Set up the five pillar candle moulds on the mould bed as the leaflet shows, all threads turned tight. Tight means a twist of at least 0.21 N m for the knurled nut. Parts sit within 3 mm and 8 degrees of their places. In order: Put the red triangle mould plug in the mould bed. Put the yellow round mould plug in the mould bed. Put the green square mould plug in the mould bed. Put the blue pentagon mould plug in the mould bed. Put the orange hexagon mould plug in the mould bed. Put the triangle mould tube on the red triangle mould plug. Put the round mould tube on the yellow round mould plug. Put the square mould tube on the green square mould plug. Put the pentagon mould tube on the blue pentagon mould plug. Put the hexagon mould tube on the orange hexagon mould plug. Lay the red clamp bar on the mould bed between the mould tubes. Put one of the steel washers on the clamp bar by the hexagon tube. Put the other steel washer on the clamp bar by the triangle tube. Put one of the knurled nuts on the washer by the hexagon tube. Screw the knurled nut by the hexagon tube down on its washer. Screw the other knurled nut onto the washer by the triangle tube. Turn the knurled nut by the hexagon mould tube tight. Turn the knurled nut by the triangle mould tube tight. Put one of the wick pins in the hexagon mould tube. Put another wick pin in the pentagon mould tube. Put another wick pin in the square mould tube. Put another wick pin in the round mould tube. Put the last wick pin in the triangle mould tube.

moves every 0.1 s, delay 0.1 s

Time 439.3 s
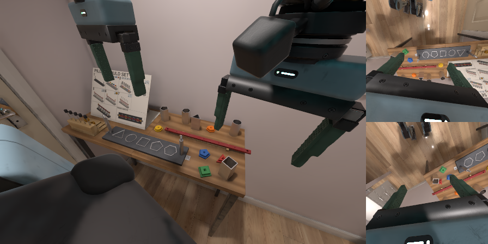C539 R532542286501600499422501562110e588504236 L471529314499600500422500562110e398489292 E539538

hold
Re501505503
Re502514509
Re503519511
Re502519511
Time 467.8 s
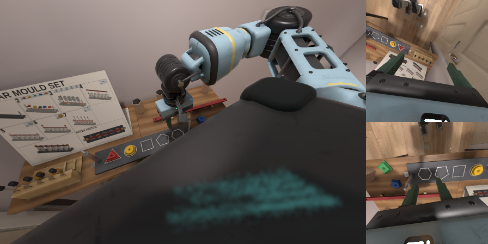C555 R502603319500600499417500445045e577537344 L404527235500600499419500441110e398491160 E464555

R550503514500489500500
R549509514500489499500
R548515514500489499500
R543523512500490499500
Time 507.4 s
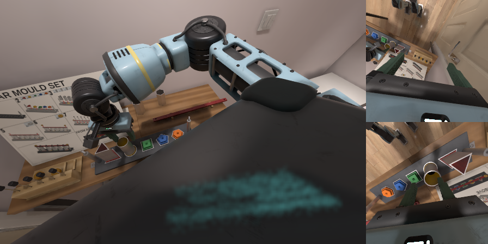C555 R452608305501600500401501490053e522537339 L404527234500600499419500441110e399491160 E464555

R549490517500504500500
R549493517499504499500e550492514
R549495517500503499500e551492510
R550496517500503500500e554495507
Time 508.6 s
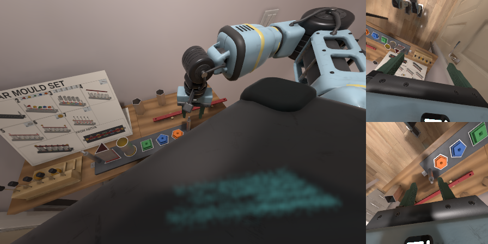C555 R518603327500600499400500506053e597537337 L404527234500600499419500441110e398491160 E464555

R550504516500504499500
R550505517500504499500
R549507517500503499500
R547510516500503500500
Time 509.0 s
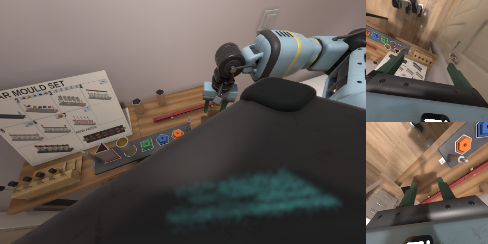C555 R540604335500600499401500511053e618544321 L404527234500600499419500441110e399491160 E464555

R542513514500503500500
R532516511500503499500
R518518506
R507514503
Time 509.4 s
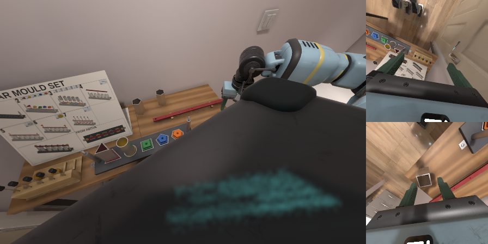C555 R556611340500600498401500515053e626547311 L404527234500600499419500441110e398491160 E464555

R502506501
R500501500
hold
hold
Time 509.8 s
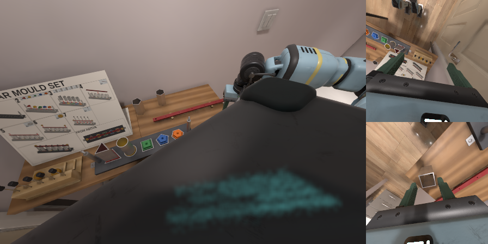C555 R557613341500600499401501516053e627547311 L404527234500600499419499441110e399491160 E464555

R500508501
R499516502501500500500
R499519502
R500518501
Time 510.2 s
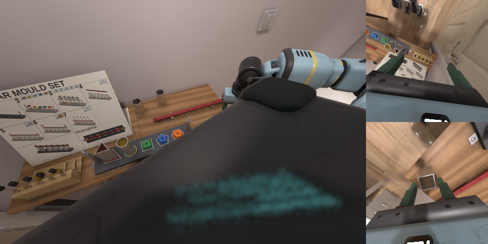C555 R557619341500600499401501516053e626547312 L404527234500600499419499441110e399491160 E464555

R500513500
R500509500
hold
hold
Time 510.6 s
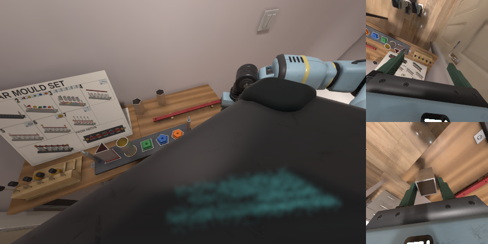C555 R557623341500600499401501516053e625547313 L404527234500600499419499441110e399491160 E464555

hold
R500500500500500500478
hold
hold
hold
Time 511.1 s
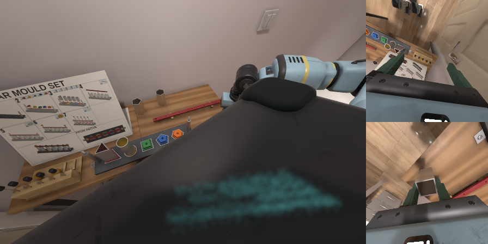C555 R557623341500600499401501516040e625547313 L404527234500600499419499441110e399491160 E464555

hold
hold
R500493500
R499480499
R494467498500499500500
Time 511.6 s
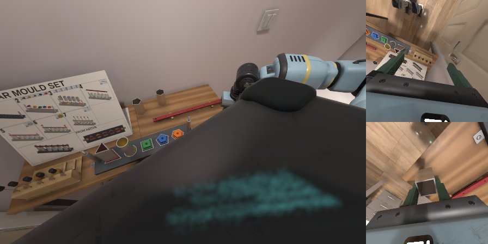C555 R557619341500600499401500516040e626547312 L404527234500600499419499441110e399491160 E464555

R488458496500498500500
R480455493500496500500
R472459491499495500500
R464465489499494500500
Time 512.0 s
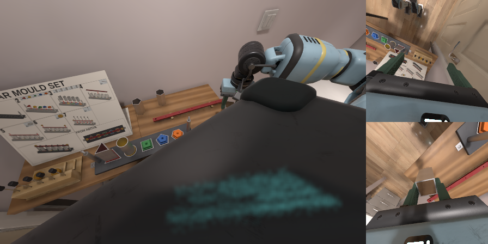C555 R548601338500600499401500510040e622545317 L404527234500600499419499441110e398491160 E464555

R459471487500494500500e470483533
R456476485500493500500e464478533
R454481485500493500500
R452487484500492500500
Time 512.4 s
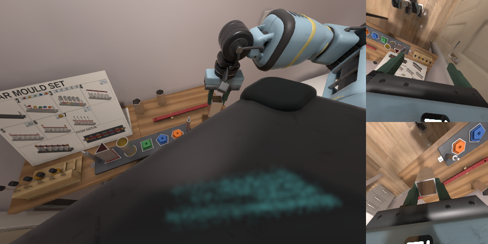C555 R529590332501600500400501500040e606536331 L404528235500600499419499441110e398491160 E464555

R450491484500492501500
R449494483500492501500e447482524
R450498483499492500500e444482519
R451501484500492500500
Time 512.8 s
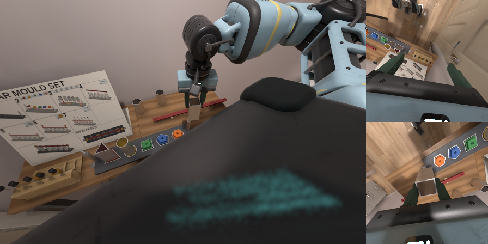C555 R507587325502600500401502488040e582528342 L404527234500600499419499441110e399491160 E464555

R450504484500492501500
R451509484500492501500
R451511484500492501500
R453515484500492501500e447503500
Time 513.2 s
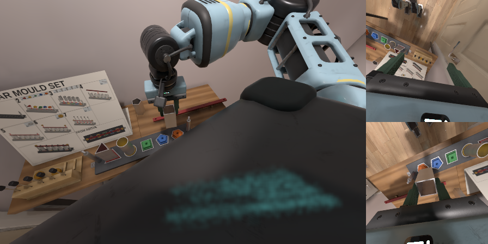C555 R485591318501600500403501475040e556528345 L404528235500600499419499441110e398491160 E464555

R454520485500493501500e449506497
R459526487500494500500e453512495
R464531488500494500500e459517494
R472534491500495501500e468519494
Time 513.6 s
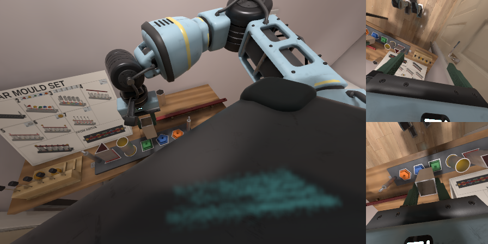C555 R467602311502600500406501466040e535532343 L404527234500600499419499441110e399491160 E464555

R482534495500497501500
R491529498
R497520500
R500510501
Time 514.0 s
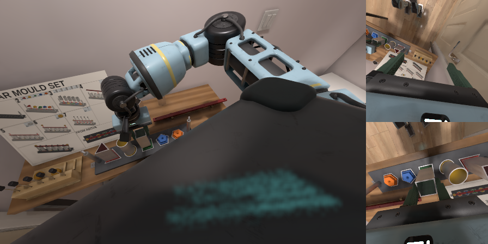C555 R462614309501600500407501463040e528539342 L404527234500600499419499441110e399491160 E464555

hold
R501500500
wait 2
R500503500500499500500
R500507499
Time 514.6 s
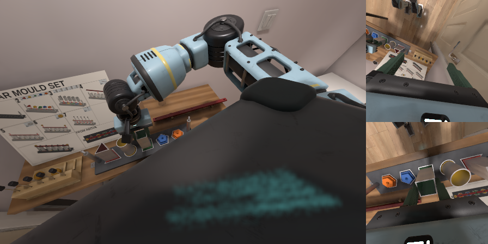C555 R462615309501600500407501463040e529540342 L404527234500600499419499441110e399491160 E464555

R500509499
R500508500
R500505500
hold
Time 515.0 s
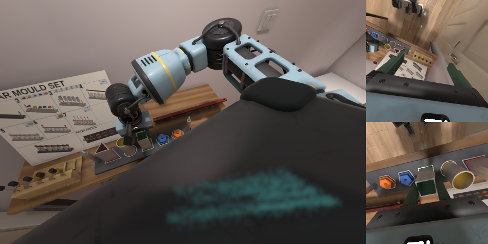C555 R462618309501600500407501462040e528542342 L404527234500600499419499441110e399491160 E464555

hold
R500502500500500500519
hold
hold
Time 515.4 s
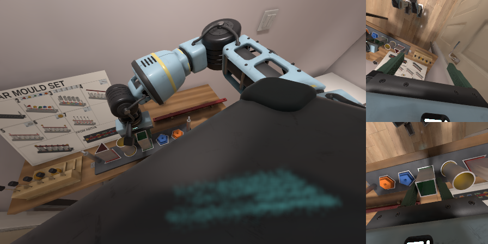C555 R462619309501600500407501462059e528542342 L404527234500600499419499441110e398491160 E464555

hold
R500493500
R500483500
R499477504
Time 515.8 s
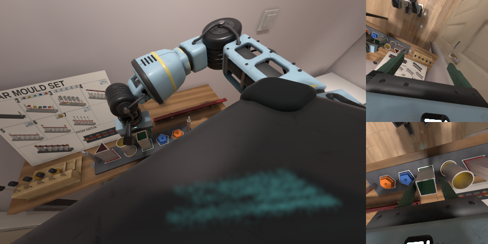C555 R462615309501600500407501462059e528540342 L404527234500600499419499441110e399491160 E464555

R496477511
R493479522
R489478534
R486477542
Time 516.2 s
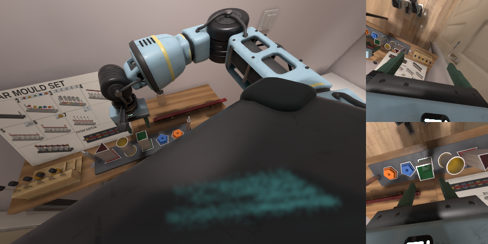C555 R458605319501600500407501462059e530536342 L404527234500600499419499441110e398491160 E464555

R485478545e497491498
R484479546e494491497
R484481547
R485484547
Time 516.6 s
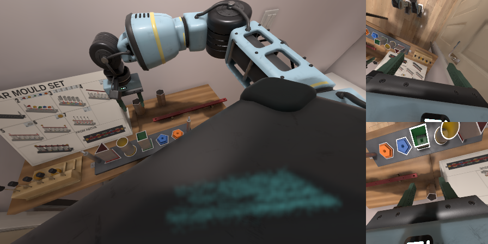C555 R451596339501600500407501462059e528533341 L404527234500600499419499441110e399491160 E464555

R484485548
R485490544500500500500
R488496536
R491504526
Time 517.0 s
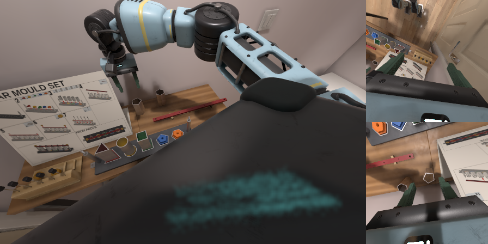C555 R445591358501600499407500462059e519534337 L404527234500600499419499441110e399491160 E464555

R495514515
R498526507
R499539502
R499542500
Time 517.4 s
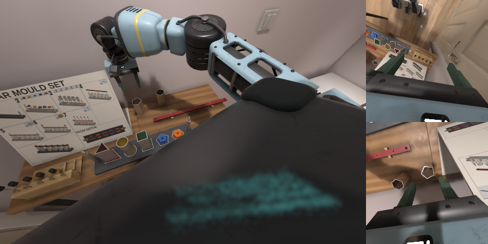C555 R443602362501600500407501462059e515541335 L404527234500600499419499441110e399491160 E464555

R500536500
R500523500
R500510500
hold
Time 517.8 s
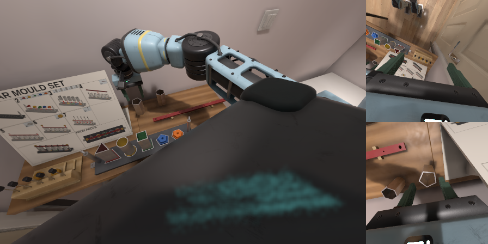C555 R443613362501600500407501462059e515546335 L404527234500600499419499441110e399491160 E464555

hold
hold
R500509500500501500500
R500517500500502500500
R500520500500502500500
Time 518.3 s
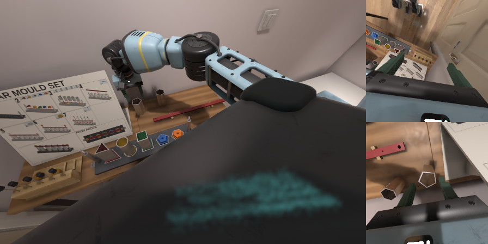C555 R443616362501600500407501463059e514549335 L404527234500600499419499441110e399491160 E464555

R500517500
R500514500
R500509500
hold
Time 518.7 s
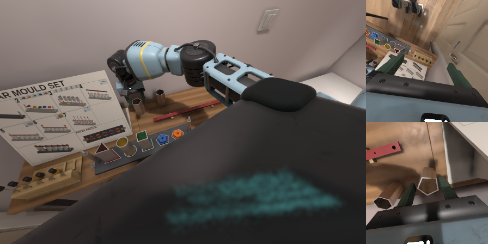C555 R443622362501600500407500464059e513552334 L404527234500600499419499441110e399491160 E464555

R500502500
hold
hold
R500499500500500500479
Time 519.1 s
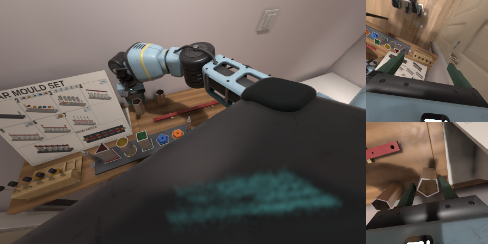C555 R444623362501600500407500464059e513552334 L404527234500600499419499441110e399491160 E464555

hold
R500500500
hold
R500498500
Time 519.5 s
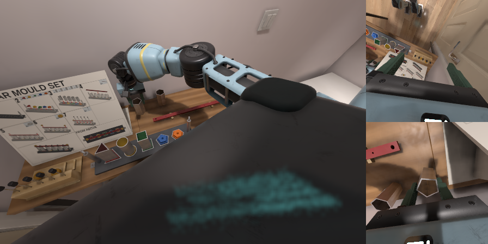C555 R444623362501600500407501464047e513552334 L404527234500600499419499441110e399491160 E464555

R500487500
R500473500
R500460500
R500453500
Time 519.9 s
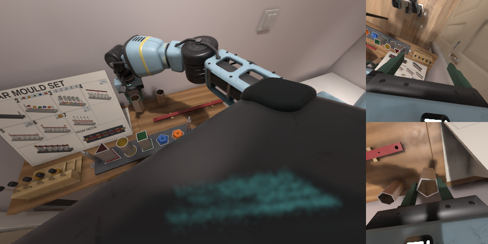C555 R443613362500600500407500464047e515546335 L404527234500600499419499441110e399491160 E464555

R500450500
R500454499e501473499
R502466497
R505478493500498500500
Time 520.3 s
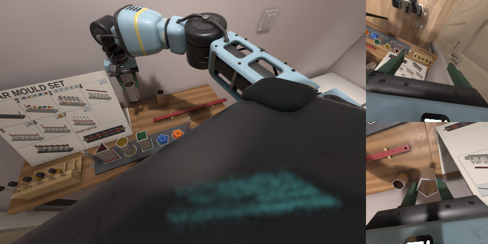C555 R444593361501600500407501464047e516535335 L404527234500600499419499441110e399491160 E464555

R512490485500496500500
R519497477500495500500
R525506469499494500500
R529512463499493500500
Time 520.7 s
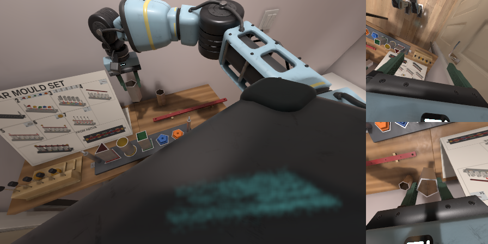C555 R452592352500600500410500457047e528533341 L404527234500600499419500441110e399491160 E464555

R530517461500492499500
R529519462500492499500
R529521462499492500500e524504506
R529522463499492500500e522504505
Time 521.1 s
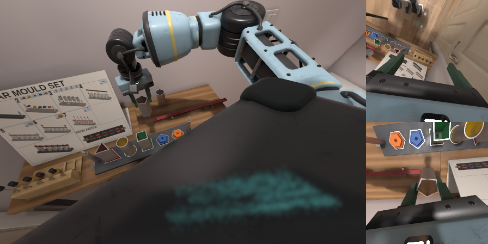C555 R465600335501600500415501447047e541534345 L404527234500600499419500441110e399491160 E464555

R529523464499492500500
R528524465499493499500
R522521471500494500500
R516518478500495500500
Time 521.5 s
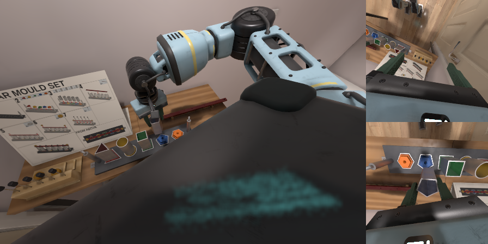C555 R477610320501600500422501438047e547538346 L404527234500600499419500441110e399491160 E464555

R510515487
R504510495
R501505499
hold
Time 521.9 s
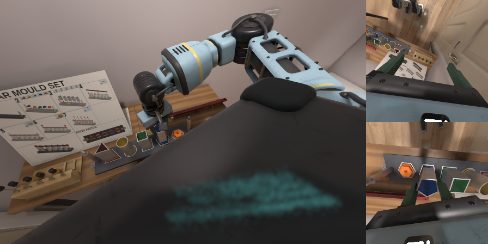C555 R480615316501600500423501436047e548541346 L404527234500600499419499441110e399491160 E464555

hold
hold
R499504500
R499508500
R500509500
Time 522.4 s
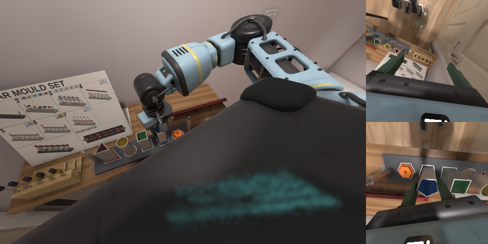C555 R479617316501600500423501436047e547542346 L404527234500600499419499441110e399491160 E464555

R500508500
R500505500
hold
hold
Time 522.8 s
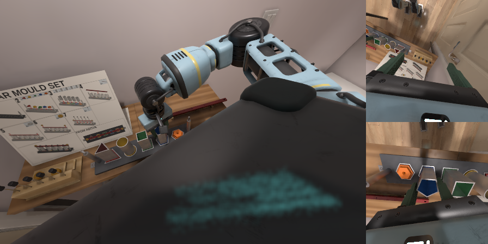C555 R479618317501600500423501436047e547543346 L404527234500600499419499441110e399491160 E464555

R501502500500500500510
R501502500500500500509
hold
hold
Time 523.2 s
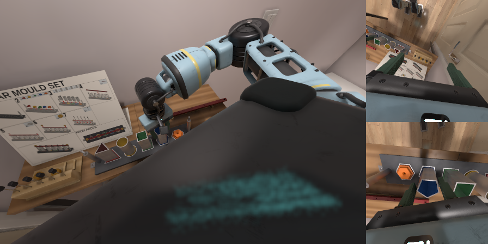C555 R480619316501600500423501436056e547543346 L404527234500600499419499441110e399491160 E464555

R500498500
R500488500
R499478502e504485500
R499477507500501500500e504484499
R498481515500503500500
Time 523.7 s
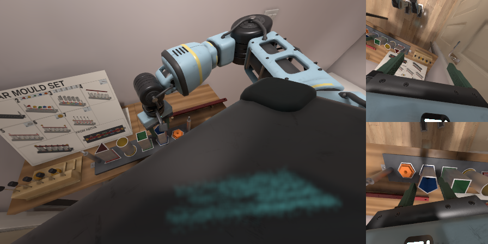C555 R479613317501600500423501436056e548538346 L404527234500600499419499441110e399491160 E464555

R496486530500505500500
R494491543500507500500
R493495550500509500500
R493499552500510500500
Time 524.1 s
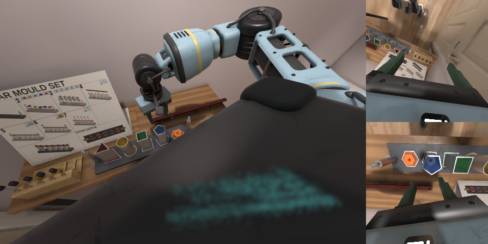C555 R477607332501600500418501443056e551537347 L404527235500600499419499441110e398491160 E464555

R493501553500510500500
R493503553500510500500
R493505553500510500500e487503499
R493506553501509500500
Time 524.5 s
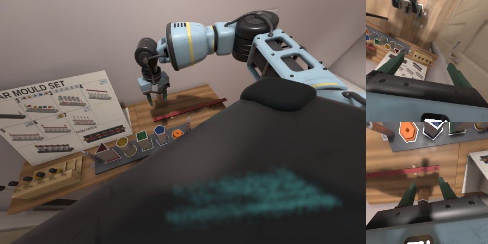C555 R474608356501600499410500457056e548540346 L404527235500600499419499441110e398491160 E464555

R493507549501508500500
R494508543501508500500
R496509531501506500500
R497510519501504500500
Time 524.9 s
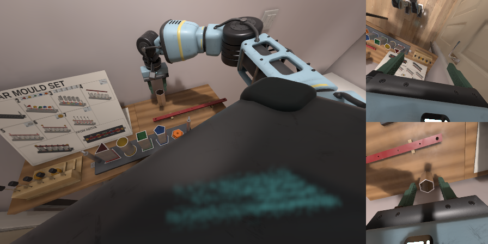C555 R471611376501600499405501469056e539543345 L404527234500600499419499441110e399491160 E464555

R498507509
hold
hold
hold
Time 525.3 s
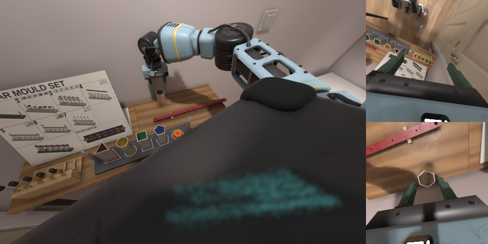C555 R470613379501600500404501471056e537545345 L404527234500600499419499441110e398491160 E464555

R500508499500501501500
R501517499500502501500
R502521499500502500500
R501518500
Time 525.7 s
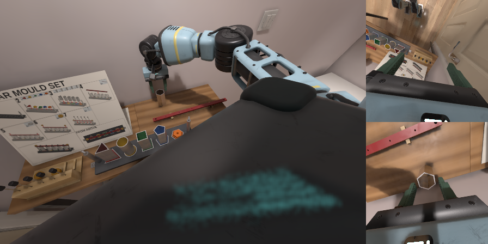C555 R471618379500600500404500473056e538548345 L404527235500600499419499441110e398491160 E464555

R500514499
R499509500
R499505500
R500501500
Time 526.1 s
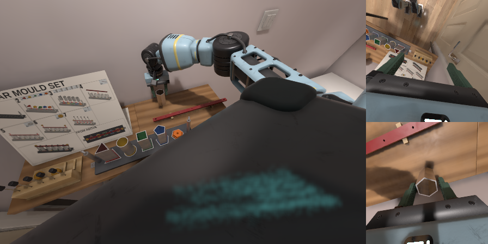C555 R471623379501600500404500473056e537550344 L404527234500600499419499441110e398491160 E464555

hold
hold
R500500500500500500479
hold
